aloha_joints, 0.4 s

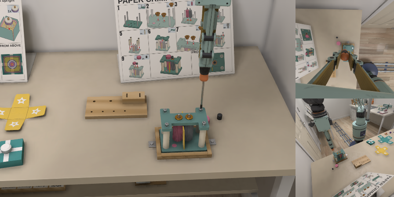R joints 53 36 76 0 68 44, 555 -700 295, 0 0 -100, -99 12 0, 31. Torso joints 46. Base. Camera -322 -510 869, 77 -3 -63, -5 -100 0
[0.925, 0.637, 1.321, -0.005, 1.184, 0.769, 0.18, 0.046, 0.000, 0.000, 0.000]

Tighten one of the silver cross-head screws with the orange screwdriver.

[0.927, 0.637, 1.319, -0.005, 1.189, 0.090, 0.13, 0.046, 0.000, 0.000, 0.000]
